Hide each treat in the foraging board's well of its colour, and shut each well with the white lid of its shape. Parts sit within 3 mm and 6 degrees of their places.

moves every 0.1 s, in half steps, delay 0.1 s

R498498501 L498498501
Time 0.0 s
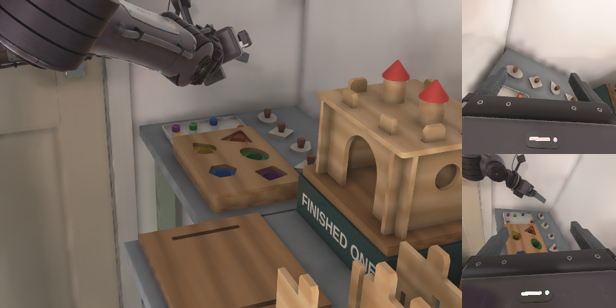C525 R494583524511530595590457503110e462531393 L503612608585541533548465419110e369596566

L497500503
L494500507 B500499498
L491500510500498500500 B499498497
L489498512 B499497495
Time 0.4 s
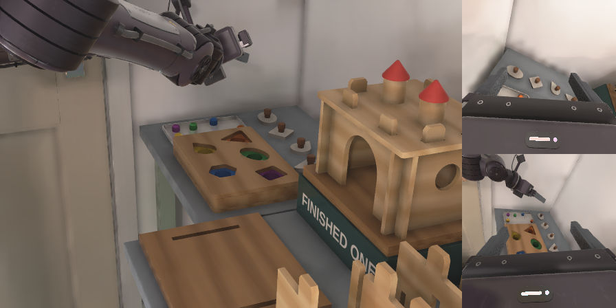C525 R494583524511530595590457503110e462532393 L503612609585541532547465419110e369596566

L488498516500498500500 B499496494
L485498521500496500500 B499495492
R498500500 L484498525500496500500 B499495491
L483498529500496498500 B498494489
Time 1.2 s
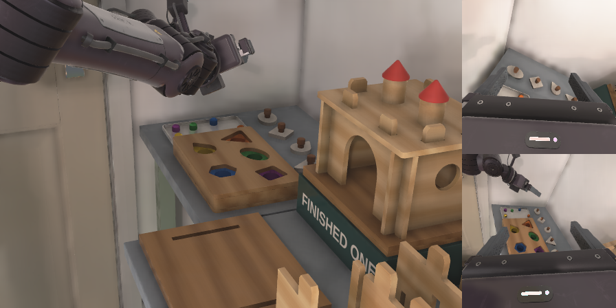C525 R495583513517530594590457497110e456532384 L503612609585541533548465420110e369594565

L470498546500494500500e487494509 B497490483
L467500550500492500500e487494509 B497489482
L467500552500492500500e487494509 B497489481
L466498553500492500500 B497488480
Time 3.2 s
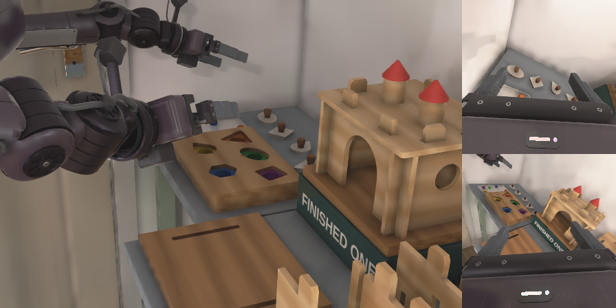C525 R490583450547530583584457468110e411532342 L503612609585541533548465420110e374584554

L463498559500490498500e492490508 B496487478
L463500557500490500500e490492506 B497488479
L466498553502492500500 B497489480
L469498550500492500500 B497489481
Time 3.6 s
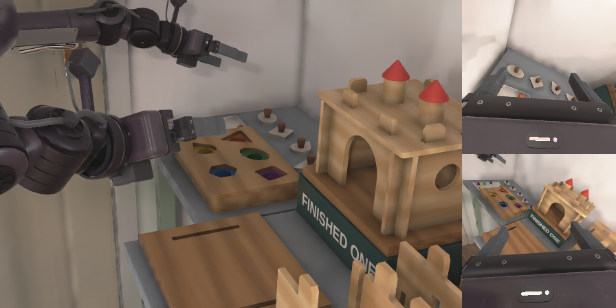C525 R486583438552530580582457462110e400532335 L502612609585541533548465420110e376582551

L470500548500492500500 B497489482
L470500546500494500500 B497490483
L473498543500494500500 B497491484
L473498541500494500500 B498491485
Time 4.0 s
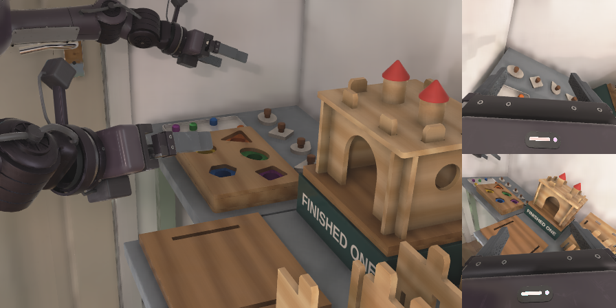C525 R482583427557530577580457457110e389532330 L503612609585541533548465420110e378580549

L477500536500494500500 B498492487
L480500532500494500500 B498493488
L483498529 B498494489
L484498525500496500500 B499494491
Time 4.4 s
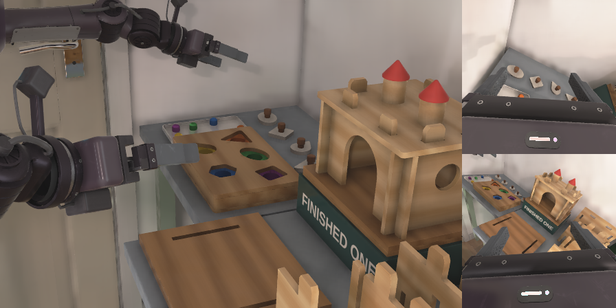C525 R480583421560530575578457454110e384532327 L503612609585541533548465420110e378579547

L485500521 B499495493
L488500516500498500500 B499496494
L491498512500498500500 B499498495
L494498509 B499499496
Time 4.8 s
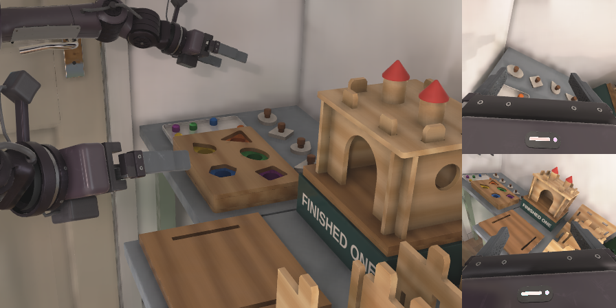C525 R478583418561530573577457453110e380532325 L503612608585541532548465419110e379578546

L495500505
L497500503
hold
hold
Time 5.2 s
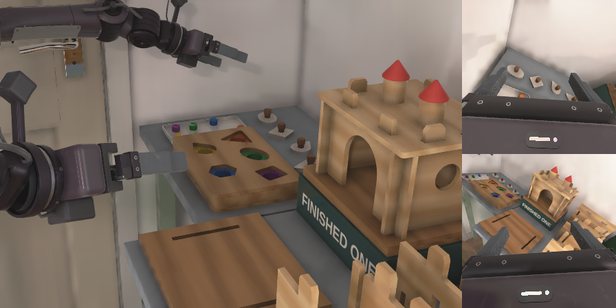C525 R478583417562530573577457452110e378532325 L503612609585541532548465420110e379578546

hold
hold
R498500500
R498506500e500508500 L498498500e500504502
R498512500e500514500 L498496500e497510503
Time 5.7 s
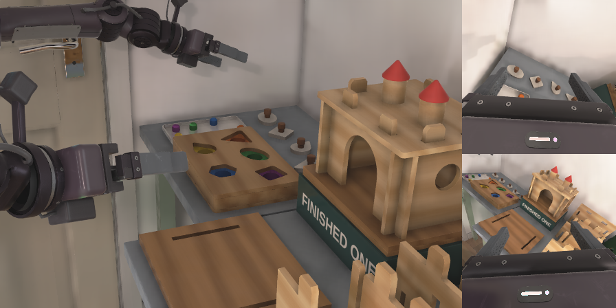C525 R478583417562530573577457452110e379532325 L503612609585541532548465420110e379578547

R498518500e500520500 Le497516503
R498522500e500524500 Le497520505
R496528499e500530500 Le496524507
R496532499e500534500 Le496526507
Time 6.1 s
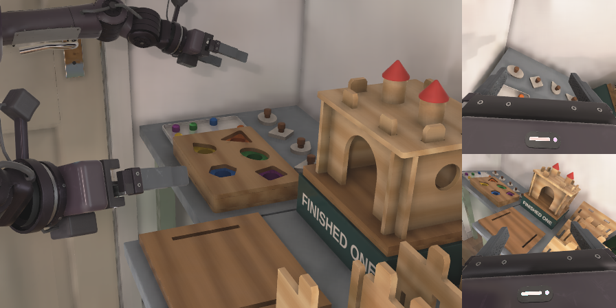C525 R478588417562530573577457452110e379536325 L503612609585541532548465420110e379581547

R498536500e500538500 Le498528508
R498538500e500540500 Le498530510
R498540500e500542500 Le497532512
R498540500e500542500 Le497532512
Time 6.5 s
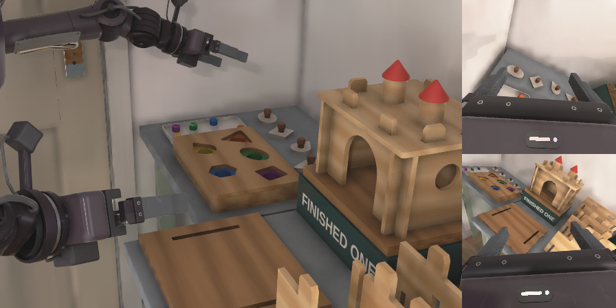C525 R478598417562530573577457452110e379547325 L503612609585541532548465420110e378589550

R498538500e500540500 Le500532510
R498536500e500536500 L498498500e500528510
R498532500e500534500 Le500526510
R498528500e500530500 Le500522508
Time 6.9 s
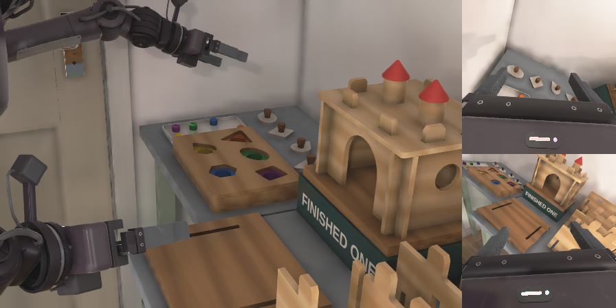C525 R478605417562530573577457452110e379553325 L503612609585541532548465420110e377594551

R496524499e500524500 Le500518508
R498518500e500520500 L498500500e501514506
R498512500e500514500 Le501510502
hold
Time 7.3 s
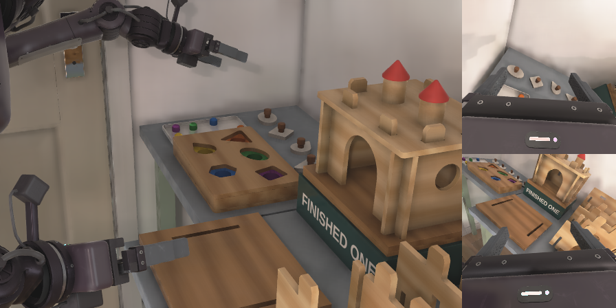C525 R478610417562530573577457452110e379559325 L503612609585541532548465420110e377599553

hold
L498496485501502506460
L496492466503506513460
L494488441503510521460
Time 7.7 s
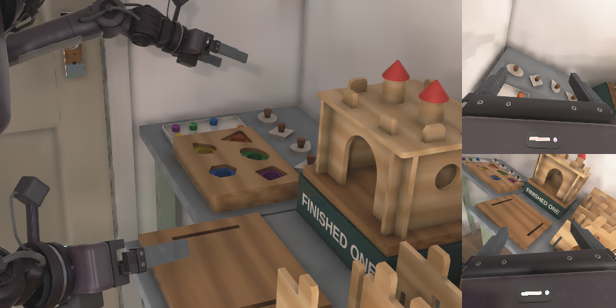C525 R478610417562530573577457452110e379559325 L503612607584544532548467419110e377598553

L492484422504512528500e511490521
L492480407504514532500e523488530
L492478399506514532460e537478544
L491480403506514534460e547460561
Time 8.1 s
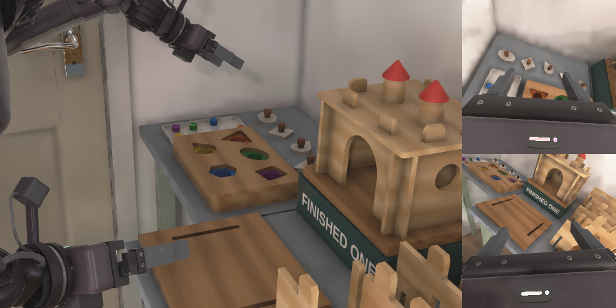C525 R478610417562530573577457452110e379559325 L501608589576560526546479413077e379595558

L490480413506514534460e560440574
L491484428504514534500e565416578
L493488443504512532500e567400572
L495492462504510526500e553408552
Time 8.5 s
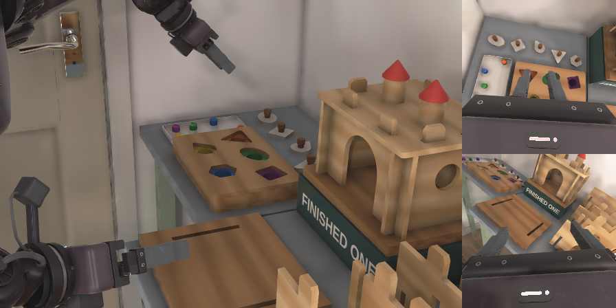C525 R478610417562530573577457452110e379559325 L500604570560577522539496408030e394577576

L496494472502508517500e538428530
L496496484500504508500e517458514
hold
hold
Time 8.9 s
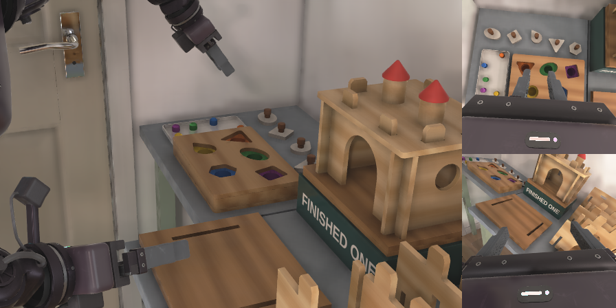C525 R478611417562530573577457452110e378559325 L499604567554582521536500407030e398567580

hold
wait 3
L496498499
hold
hold
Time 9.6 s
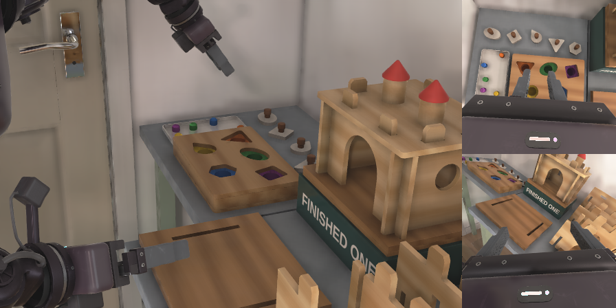C525 R478610417562530573577457452110e378559325 L499604567554582521536500407030e398567580

hold
L490510508500498502500
L481524518499496504500
L468544531499492506500e466522486
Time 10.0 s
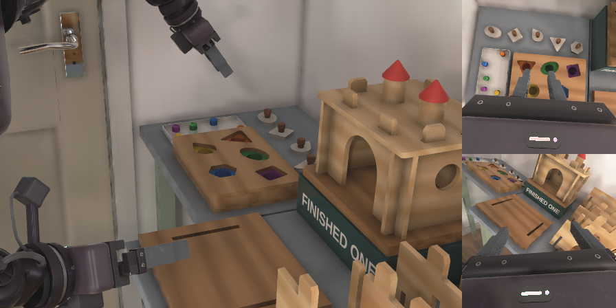C525 R478611417562530573577457452110e378559325 L498605568553582521537500407030e397567580

L457560543496488507500e461536476
L451572550496488509500
L448578553496488509500
L445580556496486509500e455532466
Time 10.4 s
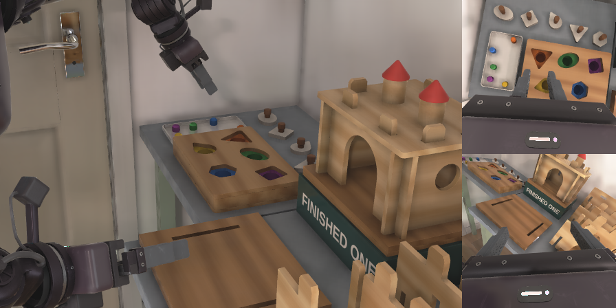C525 R478610417562530573577457452110e378559325 L488622579545586523545500411030e385575574

L445578555496486509500e463542464
L449574549494488509500e470530470
L453568548494488509500e482530473
L459556539496488509500e496536476
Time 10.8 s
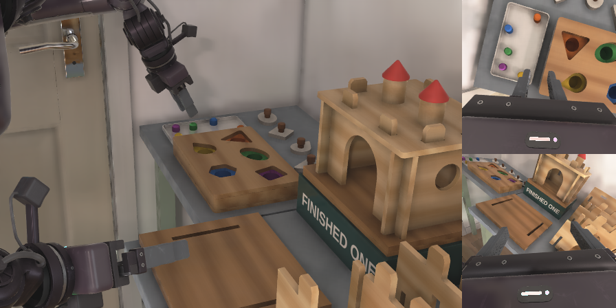C525 R478610417562530573577457452110e378559325 L478637589537590523553500415030e379581568

L468544529496488509500e503524488
L476530521496490507500
L486518513497494503500
L492506506
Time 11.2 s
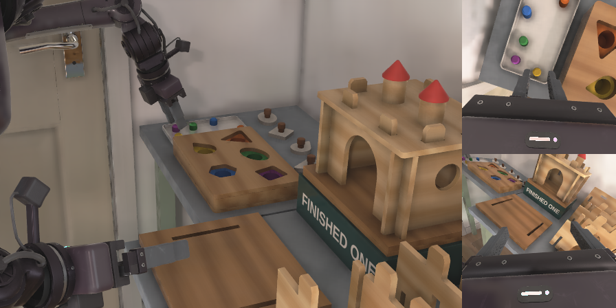C525 R478611417562530573577457452110e379559325 L472646596530593522560500420030e379586565

hold
hold
hold
hold
L501506502500500500497
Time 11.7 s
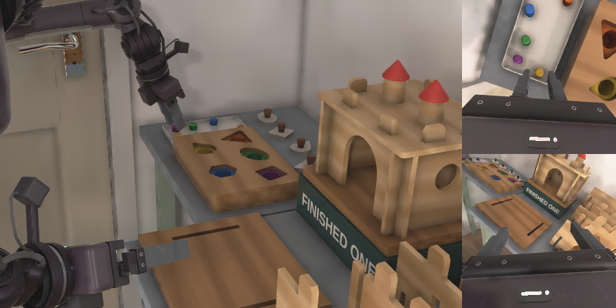C525 R478611417562530573577457452110e379559325 L472646596530593522560500420030e379586565

L507516504
L507522504
L505524503500498500497
L500520502e503514495
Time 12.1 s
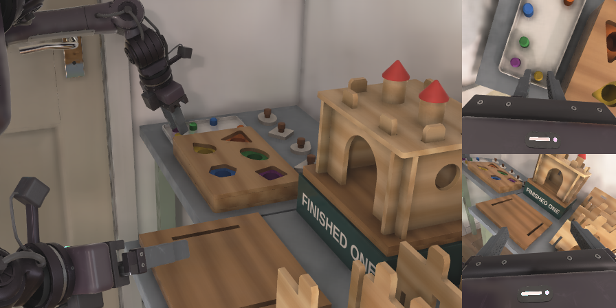C525 R478611417562530573577457452110e379559325 L473651597529593522560500420024e380587565

L500512500500500500497e502518490
L499506498e502514492
L498502500500500500497
hold
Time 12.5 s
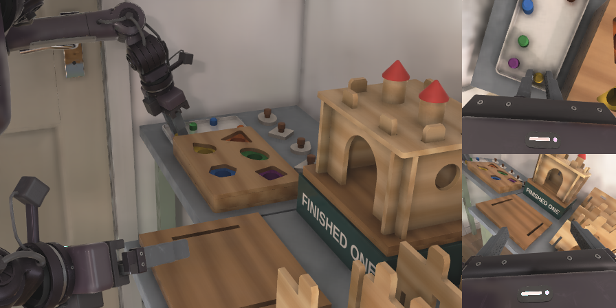C525 R478610417562530573577457452110e379559325 L473653597529593522560500420018e381589564

L498498500500500500497
L498496500
L499482498
L501466494
L513454474
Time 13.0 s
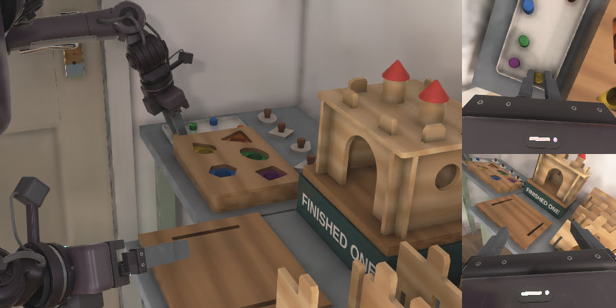C525 R478611417562530573577457452110e379559325 L473652597529593522560500420017e381589564

L526448451
L539458427e534466537
L546476412500498500500e545460544
L547492411
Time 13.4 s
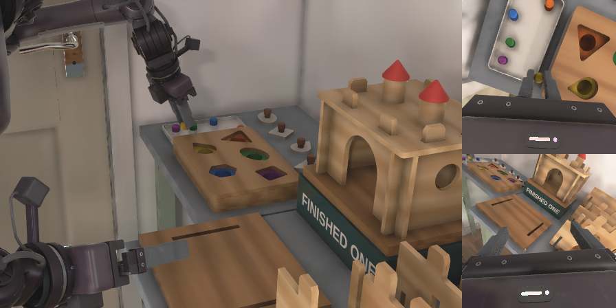C525 R478610417562530573577457452110e379559325 L479642587529593522560500420017e386585569

L542498420500498500500e564474534
L532510438e553474527
L521520458e537484517
L510522478
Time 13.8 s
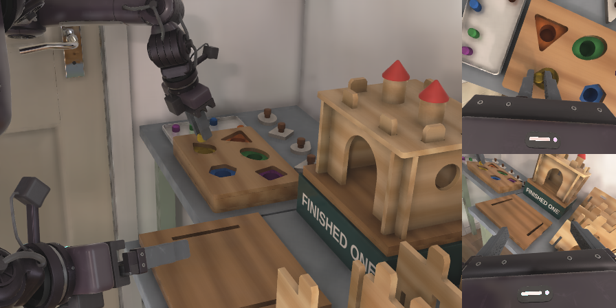C525 R478611417562530573577457452110e379559325 L488642570529593523561501421017e399578577

L502520492
L498512500
hold
hold
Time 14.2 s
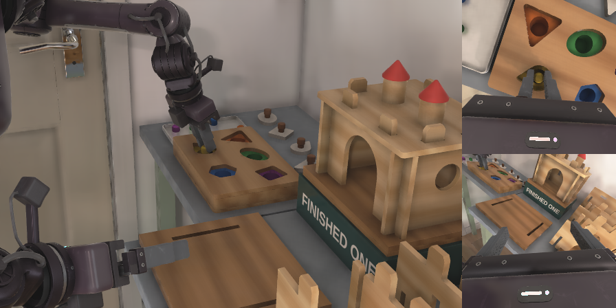C525 R478610417562530573577457452110e378559325 L490646567529593523562501421017e401578577

hold
L498498500500500500506
hold
hold
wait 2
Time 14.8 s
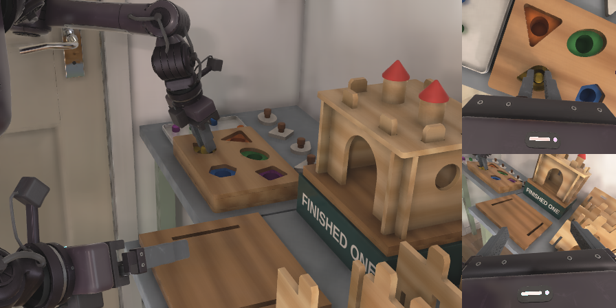C525 R478610417562530573577457452110e378559325 L490646567529593523561501421021e401578577

hold
hold
hold
L498486500
L494474507500498498506
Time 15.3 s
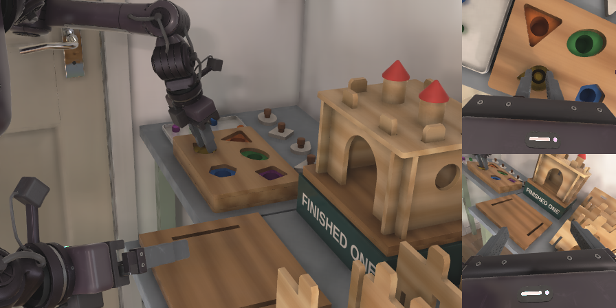C525 R478611417562530573577457452110e378559325 L490646567529593523561501421023e401578577

L482478531500494498500
L467490558500490500500
L458496578500486500500
L454498586500482498500
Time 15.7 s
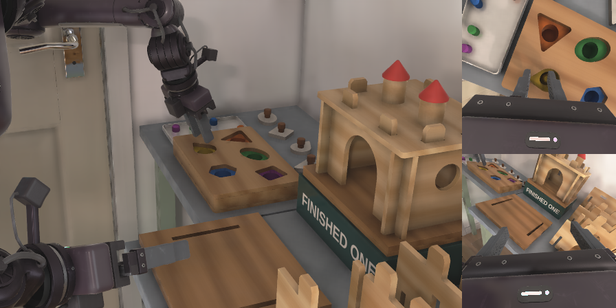C525 R478611417562530573577457452110e378559325 L487643574528593524565500424029e396579576

L456500588500478498500
L456502586502478499500
L458504578502478499500
L462504571500478498500
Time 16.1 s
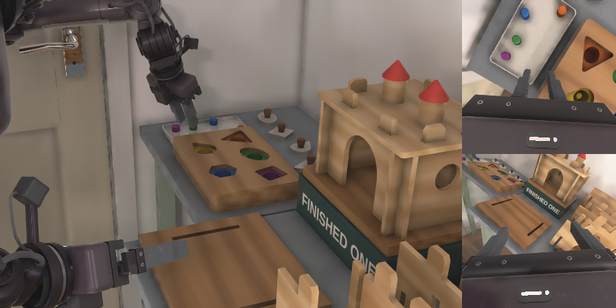C525 R478610417562530573577457452110e378559325 L477643593525593528575500434029e386582571

L469506558500478500500
L477510544502478500500
L485512527502484499500
L490512514502490499500
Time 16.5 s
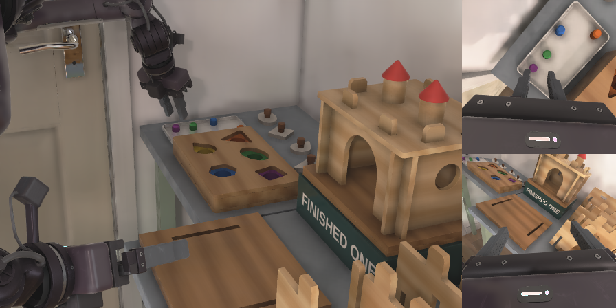C525 R478610417562530573577457452110e378559325 L471645606520592532585499448029e384582570

L495506505502494500500
L498500500500498500500
hold
L498498500
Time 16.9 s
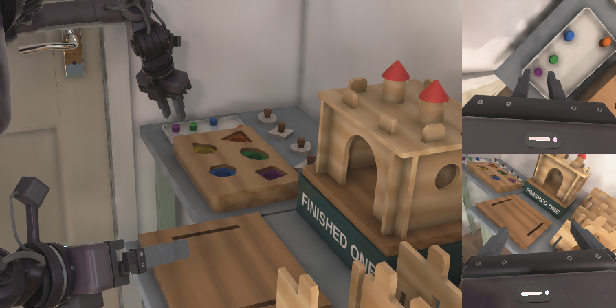C525 R478610417562530573577457452110e379559325 L470647608519592534588500452029e384582569

hold
L499504504
L502512509e505514495
L502520509e509526490
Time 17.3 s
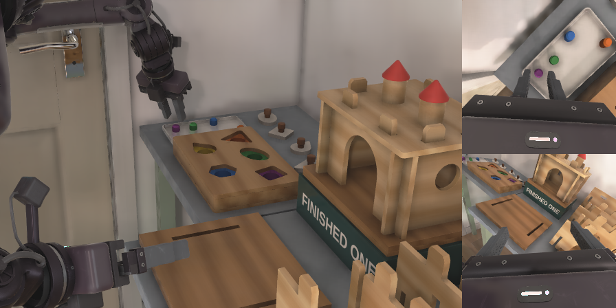C525 R478610417562530573577457452110e379559325 L470648609519592534588499452029e384584569

L503524505502500500497e506522491
L500520502
L498512500
hold
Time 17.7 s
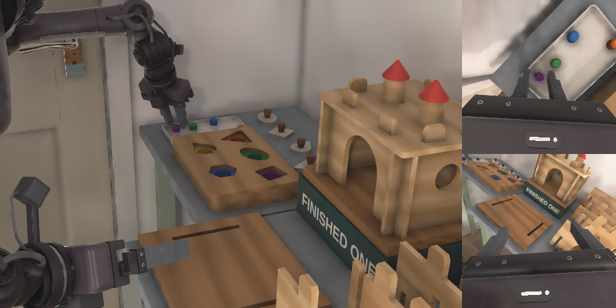C525 R478611417562530573577457452110e378559325 L470653610519592535588500452027e385587568

L498500500500500500497
hold
L498498500500500500497
L499498498
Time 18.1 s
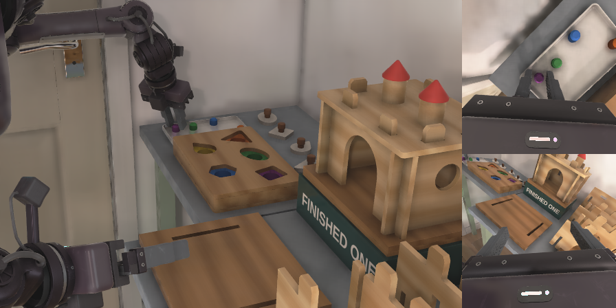C525 R478611417562530573577457452110e378559325 L470653610519592535588500452021e385587568

L499498498500500500497
hold
L498498500500500500497
hold
L498496500
L498484500
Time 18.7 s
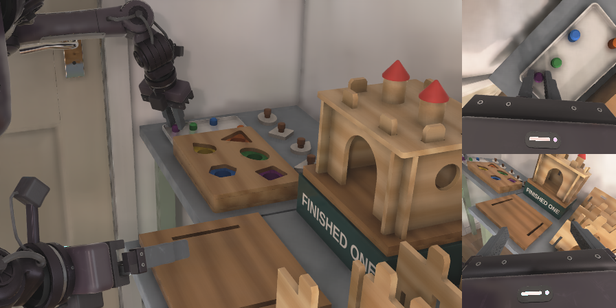C525 R478610417562530573577457452110e378559325 L470653610518592535588500452017e385587568

L501468496
L513454481500504498500
L528446460500506498500
L544452439500510500500e534474529
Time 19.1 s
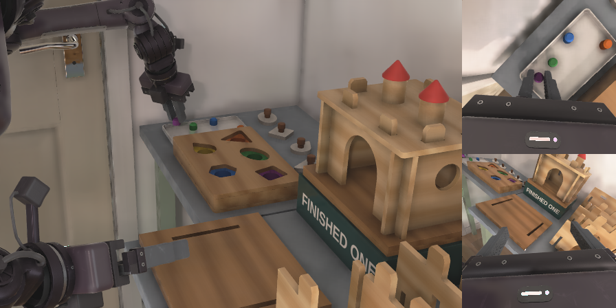C525 R478610417562530573577457452110e378559325 L472647609519592534587500451017e386586569

L555468425500514502500e544460538
L559484418500516502500e553466534
L562492416498516500500
L560494416498516500500
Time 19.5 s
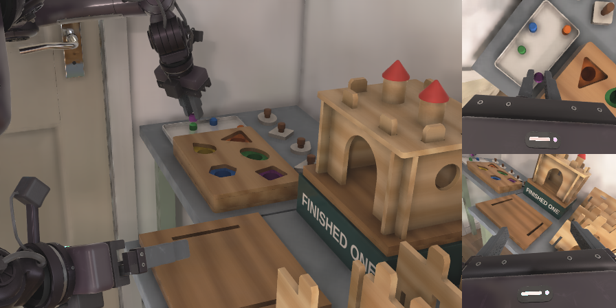C525 R478611417562530573577457452110e378559325 L485640591523592532581500442017e398578577

L560496416500516500500
L562498414500516500500
L564498415500516500500
L562498414498518500500
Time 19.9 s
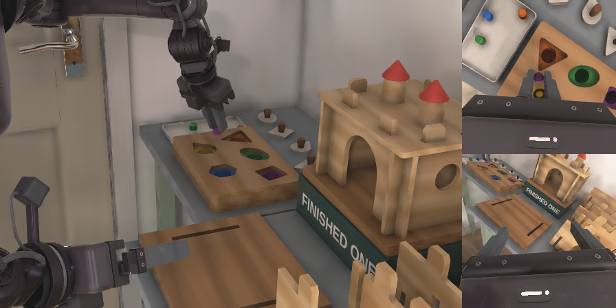C525 R478610417562530573577457452110e378559325 L497639575526592530575500434017e411573580

L562498416499518498500
L559498418499516498500
L558496422500514500500
L555500425500514500500
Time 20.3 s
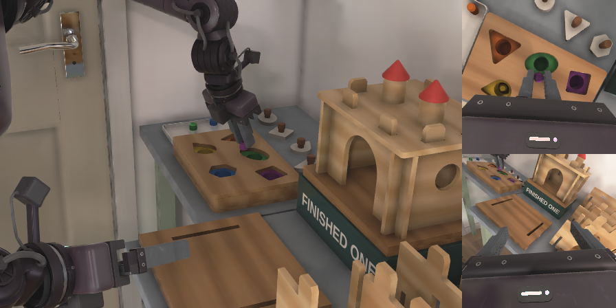C525 R478610417562530573577457452110e378559325 L511640557530592526566500425017e434555581

L548508429498512500500
L534522447
L517532471498504500500e553480460
L505532489e536486470
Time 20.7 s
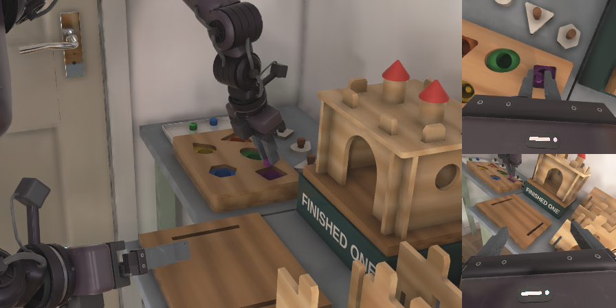C525 R478611417562530573577457452110e378559325 L522642542531592524560501420017e456536570

L500522498e521494482
L498510500e510502492
Le505500495
hold
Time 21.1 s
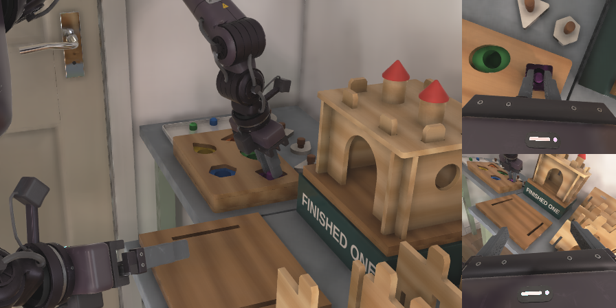C525 R478611417562530573577457452110e378559325 L523647541531592523559500419017e461535566

hold
L498500500500500500506
hold
hold
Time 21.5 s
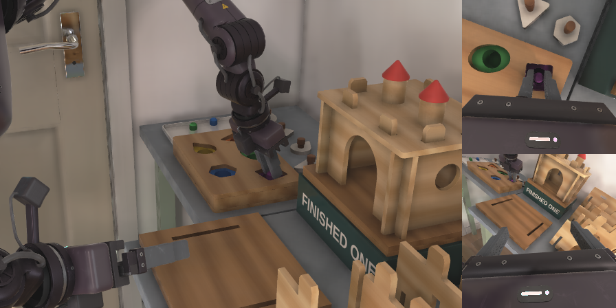C525 R478611417562530573577457452110e378559325 L523648541531592523559500419017e461534565

hold
hold
hold
L498498501
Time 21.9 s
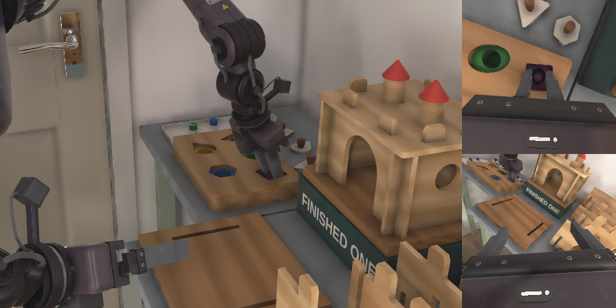C525 R478611417562530573577457452110e378559325 L523648541531592523559500419023e461534565

hold
hold
hold
L498484501
L494472509500500500506
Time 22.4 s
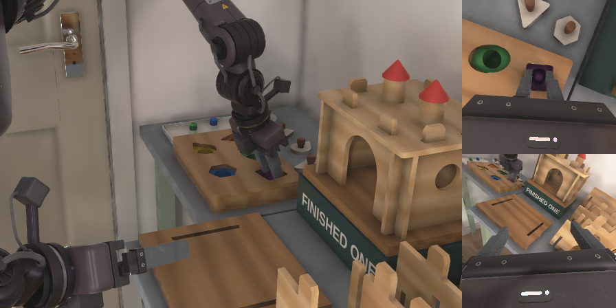C525 R478611417562530573577457452110e378559325 L523648541531592523559500419023e461535565

L477474534500498500500
L463484557500496500500
L464492555500494500500
L471496542500494500500
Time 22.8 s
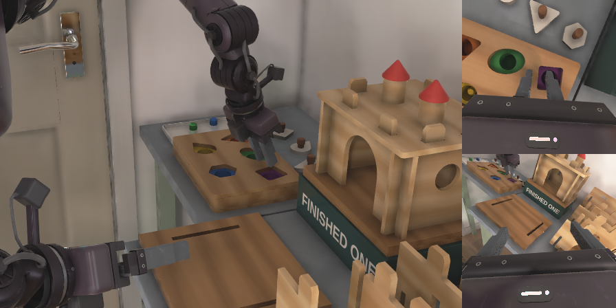C525 R478611417562530573577457452110e378559325 L519643548531592524560500420023e451537573

L476496537
L477498534502496499500
L478498532500494498500e427620521
L468498546500492500500e418632507
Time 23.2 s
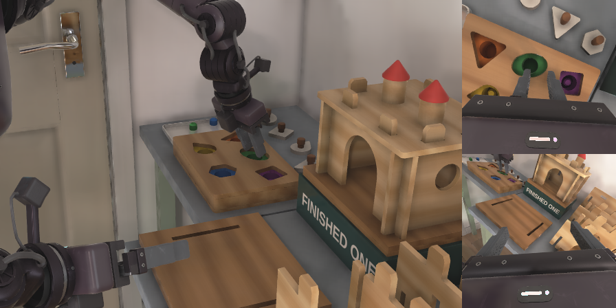C525 R478611417562530573577457452110e378559325 L514643556531592525563500422029e437550580

L450502568500490502500e414590499
L446500579502488500500e417554496
L444498585502486499500e420542491
L444498587500486498500
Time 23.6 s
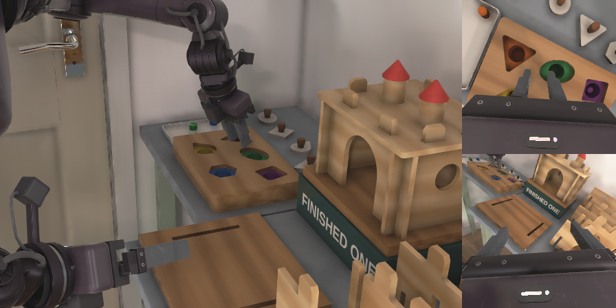C525 R478610417562530573577457452110e378559325 L505643569529592526568500427029e418572581

L443498589500486500500
L446498588502486500500
L446500588502486500500
L447502584502486500500
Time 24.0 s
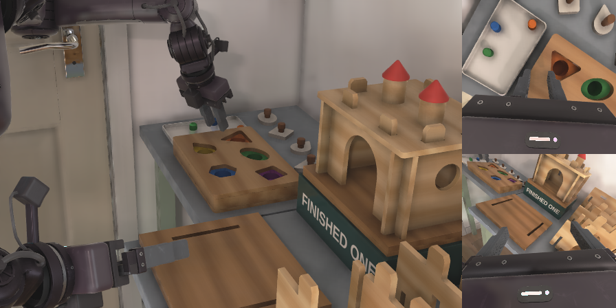C525 R478610417562530573577457452110e378559325 L492643591526592530576500435029e399581576

L451504574502486500500
L458506564500486498500
L465508551500488498500e485514486
L474510537502490500500
